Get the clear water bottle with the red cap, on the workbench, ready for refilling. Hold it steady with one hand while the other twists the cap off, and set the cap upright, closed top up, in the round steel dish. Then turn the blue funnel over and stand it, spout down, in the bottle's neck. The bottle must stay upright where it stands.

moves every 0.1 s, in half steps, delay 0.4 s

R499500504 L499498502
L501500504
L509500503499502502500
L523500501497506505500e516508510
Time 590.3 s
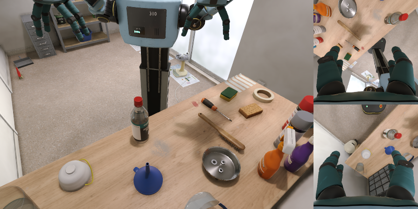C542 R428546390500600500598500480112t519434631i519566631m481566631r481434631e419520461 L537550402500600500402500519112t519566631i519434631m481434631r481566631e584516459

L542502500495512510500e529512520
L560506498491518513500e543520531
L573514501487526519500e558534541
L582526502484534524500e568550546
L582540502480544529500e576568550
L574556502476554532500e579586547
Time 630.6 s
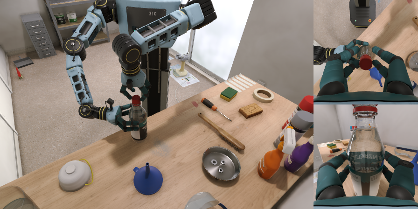C542 R479637388599504486486500401066t519459631i519541631m481542631r481458631e402592456 L480607392505597526598500480023t518520630i519481630m481477631r481524631e536541425

hold
hold
hold
hold
hold
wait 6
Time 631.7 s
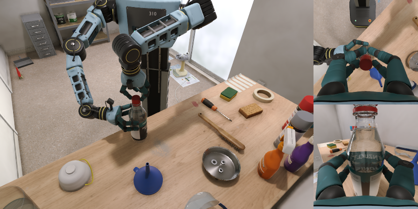C542 R479637388599504486486500401066t519459631i519541631m481542631r481458631e402592456 L480607392505597526598500480000t518511627i519495625m481478631r481523631e536541425

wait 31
L501498504500488500500
L499498504500476500500
L497498503500466500500
L497496503500460500500
L497492503500460500500
L497490503500462500500
L497484503500468500500
L499478502500476500500
L499470502500484500500
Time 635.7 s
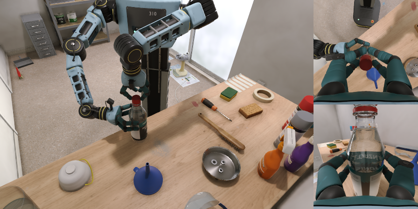C542 R479637388599504486486500401066t519459631i519541631m481542631r481458631e402592456 L479606392500597526600500501000t518511627i519495625m481478631r481523631e538540425

L501468502
L501474504
hold
hold
hold
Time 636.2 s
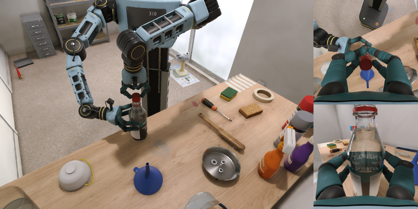C542 R479637388599504486486500401066t519459631i519541631m481542631r481458631e402592456 L478602392496597526598500518000t518511627i519495625m481478631r481523631e540538426

hold
Rt500510500i500484499m500484499r500516499 L514498498497516503500
Rt500501500i500501500m500499500r500499500 L527496492494534508500
Rt500498500i500502500m500502500r500498500 L547496483487558512500
Rt500496500i500504500m500504500r500496500 L566496476484576515500
Rt500490500i500509500m500509500r500490500 L584502468481596519500e563500502
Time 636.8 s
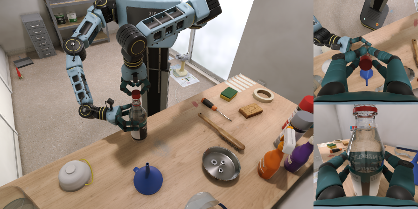C542 R479637388599504486486500401066t519459631i519541631m481542631r481458631e402592456 L478600392496597526598500518000t518511627i519495625m481478631r481523631e540537426

R497498503t500476499i500523499m500523499r500477499 L597508462479610519500
R473498506t500481500i500519500m500519500r500482500 L608520456476620518500
R443496511t500489499i500512499m500512499 L614530455475624514500
R409494516t500499500i500503500 L618540453476626510500
R383488521 L618548454476626505500
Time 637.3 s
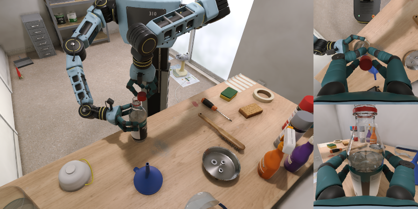C542 R478637388599504486485501401090t519446631i519552632m481552632r481447632e402592456 L492600386496598517592510463000t518511627i519495625m481478631r481523631e552537427

R371474523 L619556453476626503500
R371456523 L619564453477626499500
R381432520 L619570453476626497500e564540518
R391414519 L618574455477626492500
R401400518 L616576456476628489500
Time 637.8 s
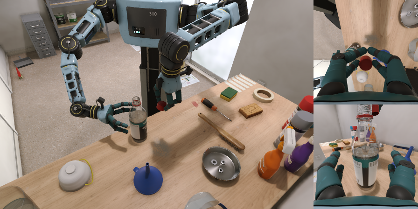C542 R461636390599504485485501401112t519435631i519564631m481564631r481436631e392590461 L515609376497600504528504404000t518511627i519495625m481478631r481523631e570543429

R407394516 L612580457475628487500
R415396516 L607582459476626482500
R425408515 L601582461477624480500
R443428511 L592578466478620475500e525536513
R461450508 L582574468480612475500e517534509
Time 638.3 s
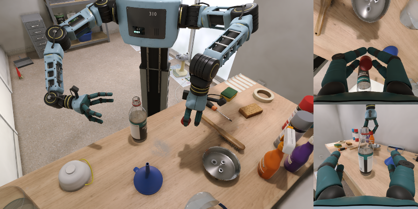C542 R440622393599504485485501401112t519436631i519564631m481564631r481436631e378579469 L536622366498600492450492414000t518511627i519495625m481478631r481523631e582552433

R479470506 L573570471483590478500e511530507
L564566476487566485500e505532503
L552554480491538490500
R501498502 L541542485494518495500
L525526492
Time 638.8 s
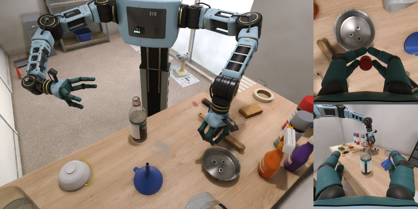C542 R427606395599504485485501401112t519436631i519564631m481564631r481436631e373572474 L557639357499597478401496487000t518511627i519495625m481478631r481523631e588560435

hold
hold
hold
hold
hold
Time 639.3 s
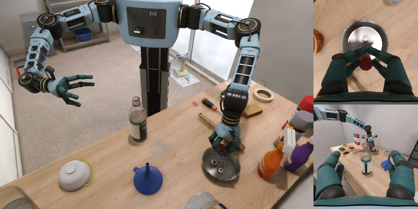C542 R427605395599504485485501401112t519436631i519564631m481564631r481436631e373572474 L564648354499597475400500505000t518511627i519495625m481478631r481523631e588564435

hold
R499498504 L498498501
hold
hold
R501498504
R501498504
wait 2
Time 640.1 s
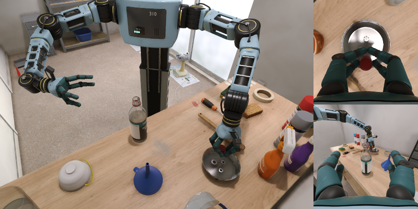C542 R427605395599504486485501401112t519436631i519564631m481564631r481436631e373572474 L564648354499597474400500504000t518511627i519495625m481478631r481523631e588564435

L501524504
L503550503
L503562503
L503556503
L503544503
L501532504
hold
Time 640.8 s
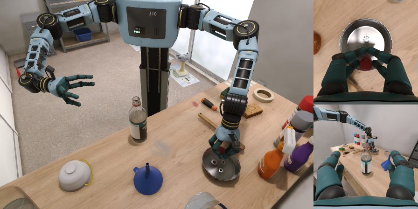C542 R427605396599504485485501401112t519436631i519564631m481564631r481436631e373572474 L565654354499597474400500504000t518511627i519495625m481478631r481523631e586567434

L499508504t500501500
Lt500504501i500494502m500513495r500487496
Lt500512503i500484505m500502499r500497499
Lt500516503i500478505m500494500r500505500
L501500502t500513503i500481504m500494501r500506501
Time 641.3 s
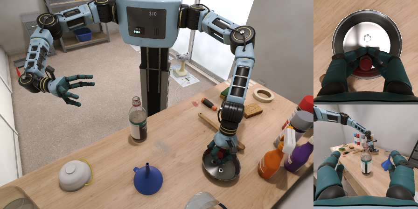C542 R427605396599504486485501401112t519436631i519564631m481564631r481436631e373572474 L565661354499597474400500504000t518511627i519495625m481478631r481523631e585570433

Lm500494501r500506501
Li500495501
Lm500499500r500501500
hold
hold
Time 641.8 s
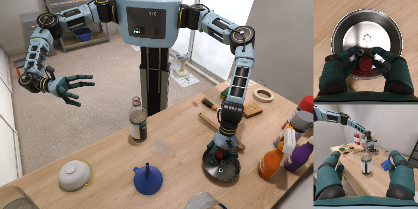C542 R427605396599504486486501401112t519436631i519564631m481564631r481436631e373572474 L565661354499597474400500504038t518527631i519473631m481472631r481528631e585570433

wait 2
L501474502
L499450502t500506500i500495500m500495500r500505500
L488428502496500501500t500518500i500483500m500483500r500517500
L474420504491504505500t500521500i500479500m500479500r500521500
L446424502478510511500
L420430504464518517500e531470526
L390440504450524522500e532482528
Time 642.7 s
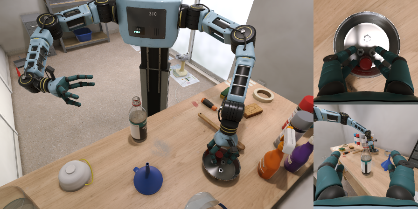C542 R427605396599504486486501401112t519436631i519564631m481564631r481436631e373572474 L565655354499596474400500504051t518534632i519467631m481467632r481533632e587567434

L372448506439528525500e530492529
L358460508433530527500e520518517
L355472511433530527500
L378486510446526523500
L411494509459520517500
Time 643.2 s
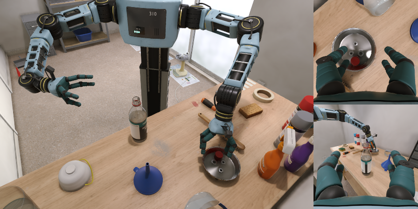C542 R427605396599504486486501401112t519436631i519564631m481564631r481436631e373572474 L551642353487588455401493515083t518550631i519451631m481450631r481550631e593562440

L439500506471512513500e497556503
L453502504476510510500e500572513
L451504505478510509500e496600522
L455504503477508507500e491630540
L459502502477506507500e479652555
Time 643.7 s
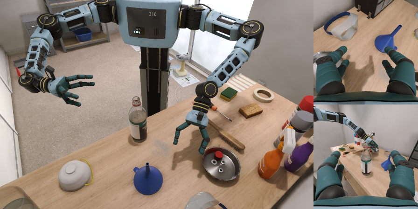C542 R427605396599504486486501401112t519436631i519564631m481564631r481436631e373572474 L525637354465561428407489536083t518550631i519451631m481450631r481550631e594570441

L460506500473506508500e454680575
L465516496469506509500e419698596
L471530494464504511500e391686602
L473540494459502510500e382648593
L466548492457502511500e386604566
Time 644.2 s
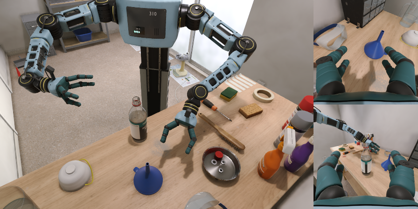C542 R427605396599504485485501401112t519436631i519564631m481564631r481436631e373572474 L514637354458549424410490543083t518550631i519450631m481450631r481550631e592595448

L455558489454504512500e395570534
L454562487457504511500
L463560488471502507500
L474548491484500503500
hold
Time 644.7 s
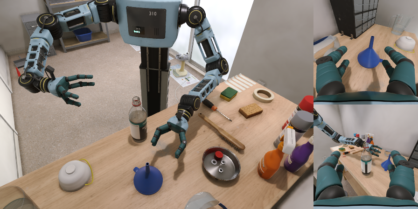C542 R427605396599504486486500401112t519436631i519564631m481564631r481436631e373572474 L505642352449521416414496551083t518550631i519450631m481450631r481550631e572622463

hold
hold
hold
hold
hold
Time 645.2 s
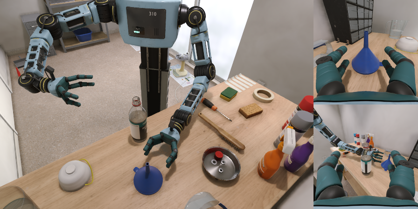C542 R426605396599504485485501401112t519436631i519564631m481564631r481436631e373572474 L499650349448509415415500552083t518550631i519450631m481450631r481550631e563625462

hold
L502500501
L504500501
hold
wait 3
L488506483t500499500i500502500m500501500r500499500
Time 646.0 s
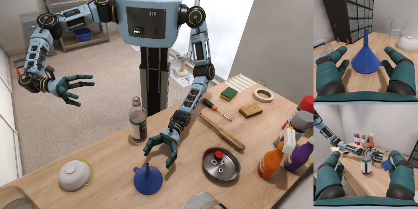C542 R427605396599504486485501401112t519436631i519564631m481564631r481436631e373572474 L499651349448509415415500552083t518550631i519450631m481450631r481550631e562625462

L474512464501500502500t500496500i500507500m500507500r500493500e469480447
L465516448t500499500i500502500m500501500r500498500e457470427
L466516444t500495500i500507500m500507500r500493500e454462424
L470514449t500499500i500502500m500502500r500498500e453460429
L477510459t500495500i500508500m500508500r500493500e456462438
L488504474t500501500i500498500m500498500r500502500
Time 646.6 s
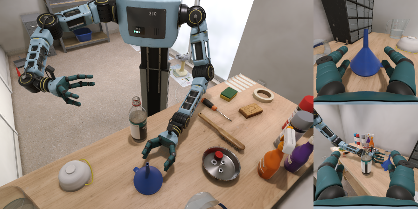C542 R427605396599504485485501401112t519436631i519564631m481564631r481436631e373572474 L496652345448508415415499552077t518548631i519454631m481454631r481546631e559623456

L496500489t500501500
hold
hold
L501498502
Lt500496500i500504500m500504500r500496500
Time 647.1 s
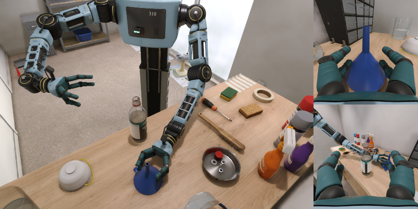C542 R426605396599504486485501401112t519436631i519564631m481564631r481436631e373572474 L491655336448508415415499552074t518546631i519456631m481455632r481545631e552617445

hold
Lt500496500i500504500
Lt500496500i500504500m500504500r500496500
Lt500496500i500504500m500504500r500496500
Lt500496500i500505500m500504500r500496500
Lt500495500i500505500m500500499r500501500
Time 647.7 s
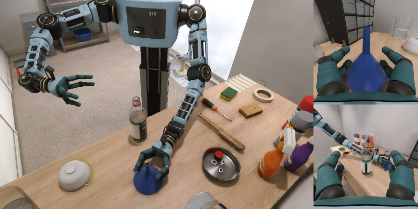C542 R426605396599504486485501401112t519436631i519564631m481564631r481436631e373572474 L491655336448509415415499552068t518542631i519458631m481458631r481542631e551617445

Lt500495500i500505500m500499500r500501500
Lt500495500i500505500
Lt500495500i500505500
Lt500495500i500505500
Lt500495500i500505500
Lt500495500i500505500
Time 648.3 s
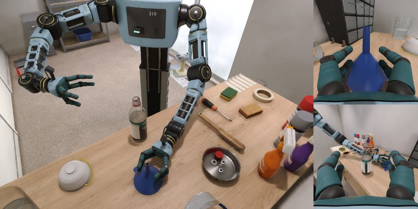C542 R426605396599504486485501401112t519436631i519564631m481564631r481436631e373572474 L491655336448509415415499552053t518535631i519465631m481458631r481542631e551617445

Lt500494500i500506500
Lt500494500i500506500
Lt500494500i500506500
Lt500494500i500506500
Lt500494500i500506500
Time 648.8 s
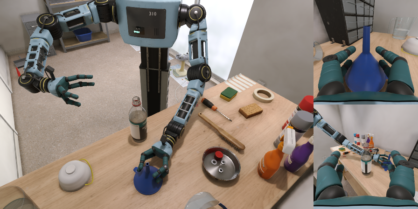C542 R426605396599504486485501401112t519436631i519564631m481564631r481436631e373572474 L491655336448509415415499552039t518527631i519472631m481458631r481542631e551617445

Lt500494500i500506500
Lt500494500i500506500
Lt500494500i500506500
Lt500499500i500506500
Lt500497499i500503499m500502500r500498500
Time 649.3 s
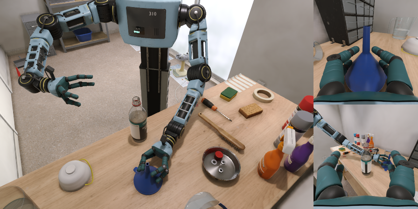C542 R426605396599504486485501401112t519436631i519564631m481564631r481436631e373572474 L491655336448509415415499552022t518519631i519480631m481458631r481542631e551617445

Lt500494498i500508497m500508500r500493500
Lt500490496i500512495m500513499r500487499
Lt500490496i500514494m500514499r500486499
Lr500488499
Lr500489499
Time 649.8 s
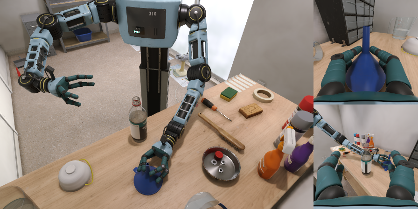C542 R426605396599504486485501401112t519436631i519564631m481564631r481436631e373572474 L491655336448509415415500552014t518515632i519485632m481459631r481541631e551617445

Lt500494497i500509496m500508499r500494499
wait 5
Lt500493498i500511496m500510500r500492500
L502498506t500492498i500512496m500511500r500490500
Lt500491497i500513495m500513499r500489499
Lt500492498i500511496m500510500r500491500
Lt500494498i500509497m500508500r500494500
hold
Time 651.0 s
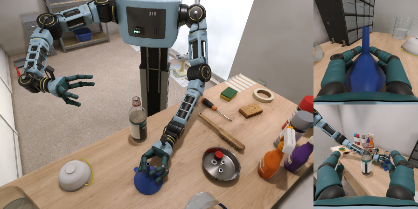C542 R426605396599504486485501401112t519436631i519564631m481564631r481436631e373572474 L491655336448509415415500552013t518514631i519485631m481460631r481539631e551617445

hold
L502472501i500510496m500509500r500493500
L501444504501500502500t500492497i500512495m500511499r500491499
L502412506503502510500t500494498i500511496m500509500r500493500
L501390510510504520500i500510496m500507499
L500372519521508540500
L498362528535514558500m500508499r500492499
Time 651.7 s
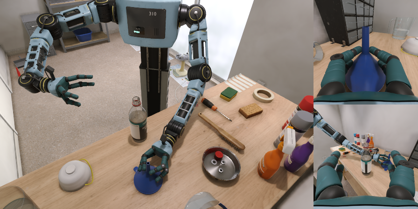C542 R426605396599504486486501401112t519436631i519564631m481564631r481436631e373572474 L491652336448509415415499552012t518514631i519485631m481460631r481539631e553618446

L495360537546518574500t500493497i500512495m500509499r500491499
L493362546557522585500t500492497i500513495m500511500r500489499e567468492
L489370554565524589500
L487376560571526589500
L485384567574528586500m500512499
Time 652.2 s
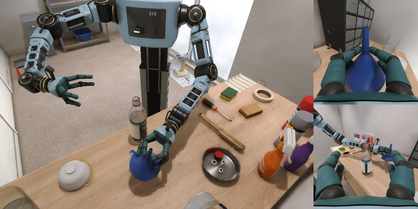C542 R426605396599504486486501401112t519436631i519564631m481564631r481436631e373572474 L491625340440507421425460553012t518514631i519485631m481460631r481538631e564617449

L484394572578528583500e532484503
L485406574581530580500e530486501
L485416574586530576500e523488501
L485426574589530571500
L487436573591532566500
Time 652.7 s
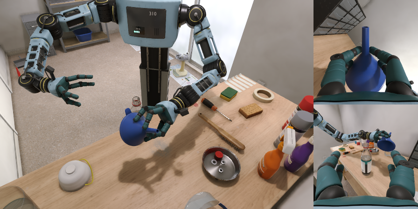C542 R426605396599504486486501401112t519436631i519564631m481564631r481436631e373572474 L488601353424503436474407525012t518513631i519485631m481461631r481538631e573614450

L485448574595532563500
L487458573597534558500
L486468569600534553500
L488478564601536549500
L489490560603536544500
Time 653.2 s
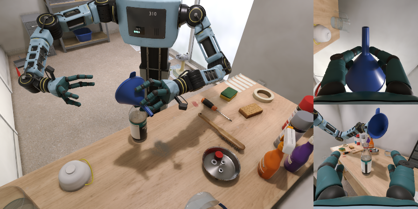C542 R427605396599504486486501401112t519436631i519564631m481564631r481436631e373572474 L485588368411499454520409464012t518513631i519485631m481461631r481538631e577612452

L490500555604536539500
L491510551598534533500
L493520544586532528500
L495532537560522519500
L495538531536514510500
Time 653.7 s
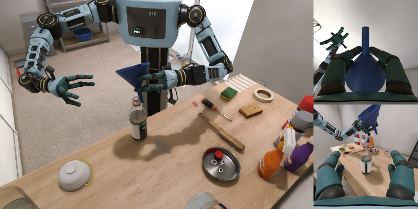C542 R427605396599504486486501401112t519436631i519564631m481564631r481436631e373572474 L482585380404495473527458413012t518513631i519485631m481461631r481538631e579612453

L496528520516506504500
Lt501495498i500509496m500507499r500494499
hold
hold
Li500509497
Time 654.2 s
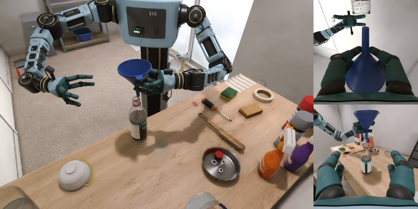C542 R427605396599504486486501401112t519436631i519564631m481564631r481436631e373572474 L481590388401492485515500401012t518513631i519485631m481461631r481538631e580614456

hold
L499500502501500502500
L492504502499500504500
L490506501500500506500
hold
L498506501
L501512502
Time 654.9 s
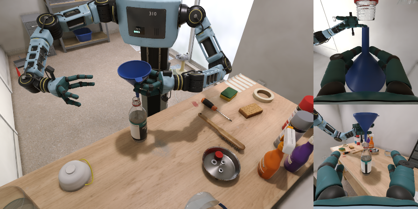C542 R427605396599504486486501401112t519436631i519564631m481564631r481436631e373572474 L480591388402491485515500401013t519514631i519485631m481461631r481539631e579615456

L502518501
L503520503
L501516502
L501510502
hold
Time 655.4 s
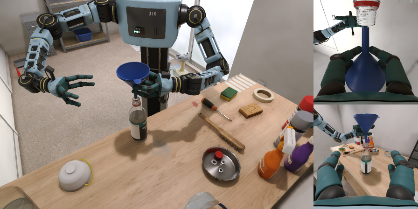C542 R427605396599504486486501401112t519436631i519564631m481564631r481436631e373572474 L479594388402489485515501401013t519514631i519485631m481461631r481539631e577616457

hold
hold
L501516504
L501530504
L501538504
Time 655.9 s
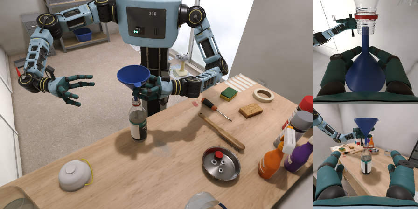C542 R427605396599504486485501401112t519436631i519564631m481564631r481436631e373572474 L479595388402489485515500401013t519514631i519485631m481461631r481539631e576617458

L501532504
L502520501
L502510501t500496499i500507498m500505500r500495500
L502504501t500499500i500502499m500502500r500498500
Lt500501500i500499500m500499500r500501500
Lt500503500i500497500m500497500r500503500
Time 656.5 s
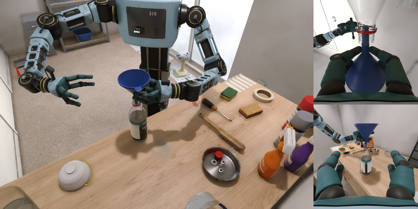C542 R427605396599504486485501401112t519436631i519564631m481564631r481436631e373572474 L479601388402489485515500401013t519514631i519485631m481461631r481539631e575619460

L501500502t500505500i500495500m500495500r500505500
Lt500526500i500476500m500483500r500517500
Lt500535500i500466500m500476500r500525500
Lt500535500i500464500
Li500476499
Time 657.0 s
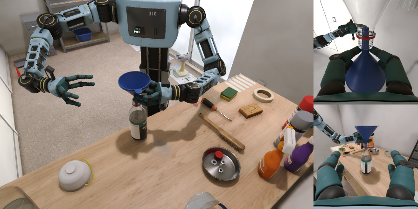C542 R427605396599504486485501401112t519436631i519564631m481564631r481436631e373572474 L479602388402489485515500401019t519517631i519482631m481458631r481541631e575619460

Lt500510499
hold
L501502504m500501500r500498500
L501504504m500504500r500495500
L501508504m500507500r500493500
